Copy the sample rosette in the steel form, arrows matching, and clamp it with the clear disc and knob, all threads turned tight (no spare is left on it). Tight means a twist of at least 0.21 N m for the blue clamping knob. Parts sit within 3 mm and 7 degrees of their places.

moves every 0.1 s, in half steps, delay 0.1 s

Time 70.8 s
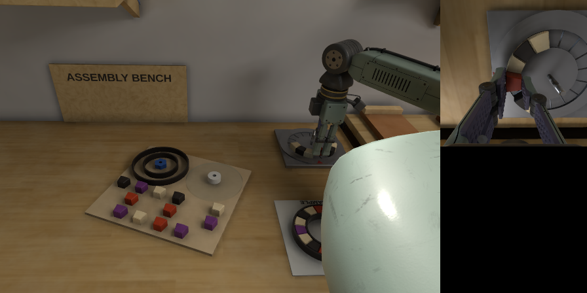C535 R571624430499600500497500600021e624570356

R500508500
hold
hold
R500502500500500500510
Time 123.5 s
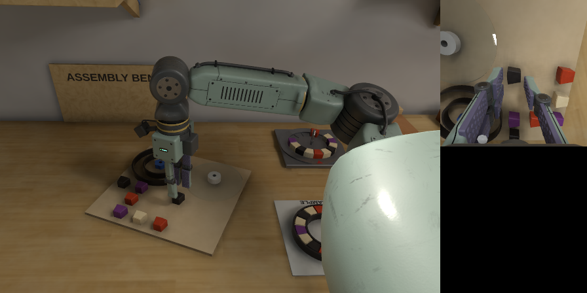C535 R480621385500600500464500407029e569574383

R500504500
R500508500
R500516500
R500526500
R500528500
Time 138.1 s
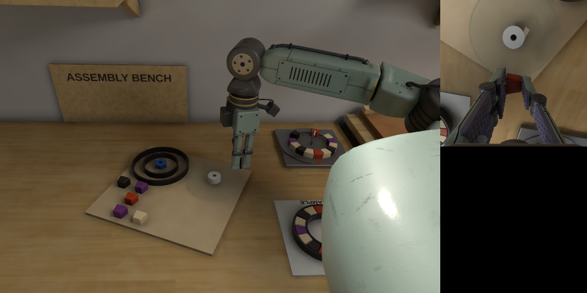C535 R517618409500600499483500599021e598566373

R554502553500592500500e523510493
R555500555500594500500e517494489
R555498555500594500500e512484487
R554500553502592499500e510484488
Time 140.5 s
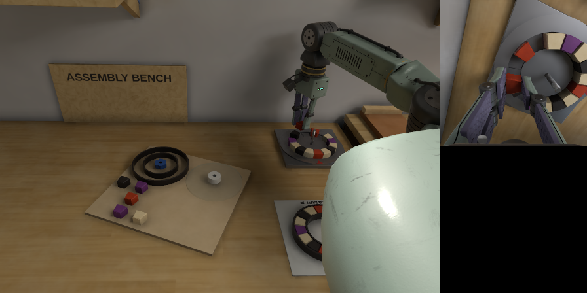C535 R565620457500600500541500409021e598568374

R499512498
R499522498
R500528500
R499528498
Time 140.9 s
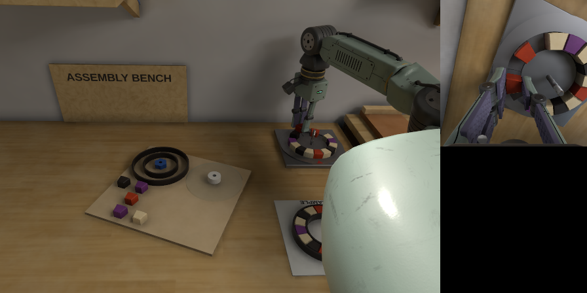C535 R565623457500600500541500409021e599569374

R500520500
R500510500
hold
hold
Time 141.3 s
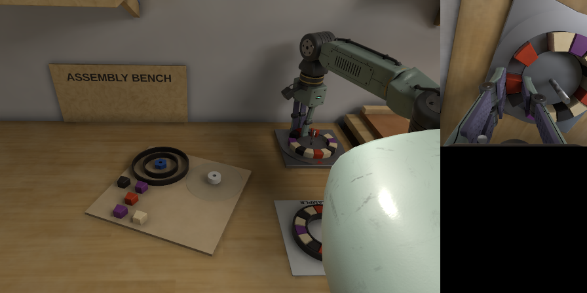C535 R565626457500600500541500409021e600571374

R500500500
R500496500
hold
R497498499
R497502499
R497506499
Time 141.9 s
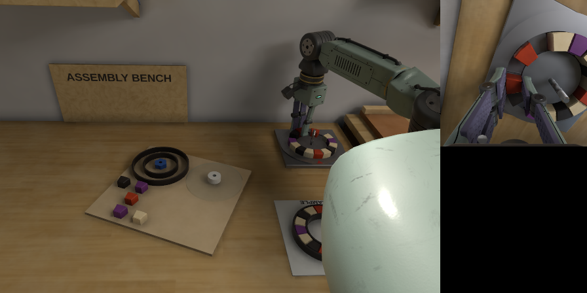C535 R565626457500600500541500409021e600571374

hold
hold
R500504500498500501510
R500504500498500501508
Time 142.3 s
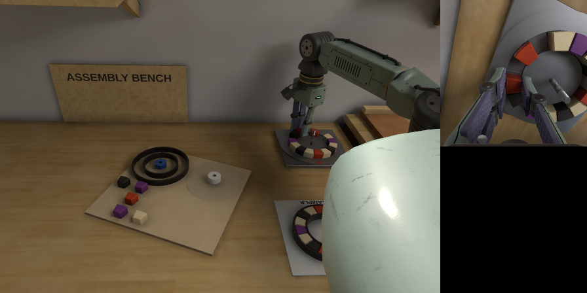C535 R565626457500600500541500409021e600571374

R500502500
hold
R500496500
R500488500
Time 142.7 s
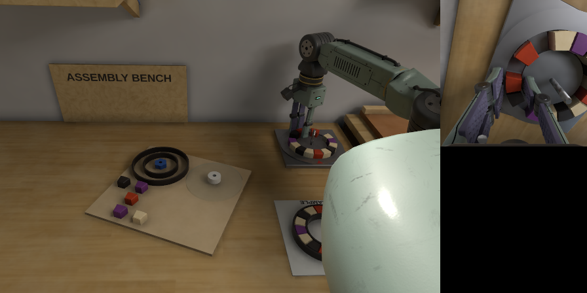C535 R565627457500600500541500409029e600572374

R497476499500496500500
R488466490500478500500e495480494
R475462481500458500500e497476490
R458472470500436500500e503482489
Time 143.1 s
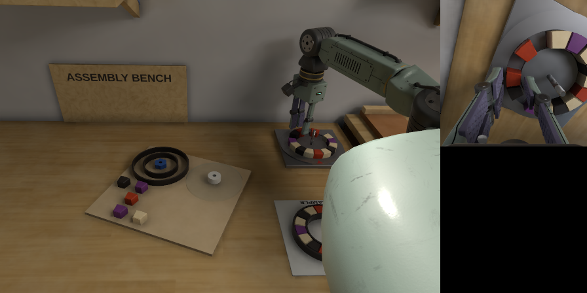C535 R564622456500600500547500412029e599570374

R443484459500418500500e507490492
R435496452500408500500e510496493
R432498450500404500500e505500497
R429500449498404501500e502502499
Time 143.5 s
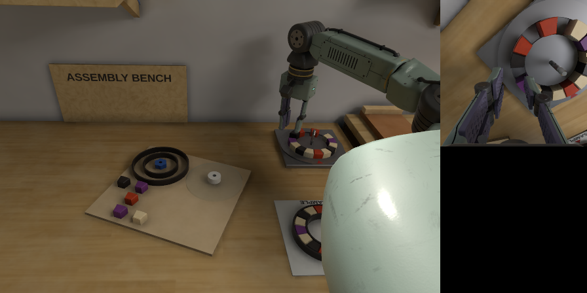C535 R553618449500600500585500447029e600567372

R430500450498406501500e497506504
R430500450498404501500e494506505
R433500451500406500500e490508507
R431500448500404500500e487510509
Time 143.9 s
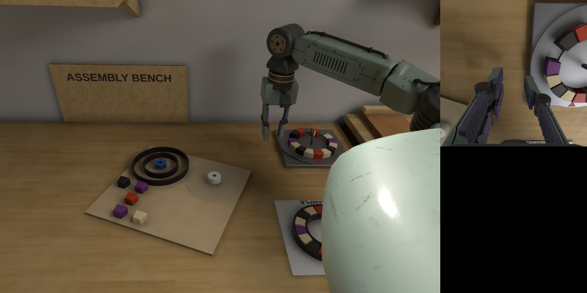C535 R539618438500600500599500513029e600567372

R433500449498406501500e484514513
R432500450498406501500e479514515
R430500450500406500500e476510514
R429500449500404500500e471510515
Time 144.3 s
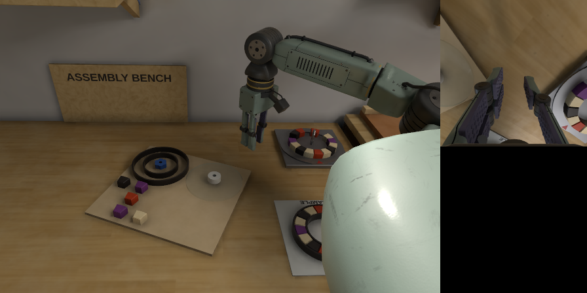C535 R523618427500600500563500578029e596570375

R432500450498404501500e468514516
R432502450498404501500e463514516
R431500452500404500500e461512515
R432498450500406500500e461514515
